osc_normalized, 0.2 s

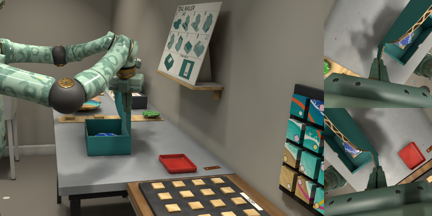R 561 -159 187, 13 18 -97, 89 -45 3, 2. L 581 143 187, 11 -20 -97, -95 -32 -4, 2. Base. Camera 293 -1300 468, 32 92 -23, 95 -31 7

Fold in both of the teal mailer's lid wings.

[-0.049, 0.030, -0.001, 0.009, -0.013, -0.267, 1.00, -0.052, -0.019, -0.003, -0.011, -0.016, 0.268, 1.00, 0.000, 0.000, 0.000]
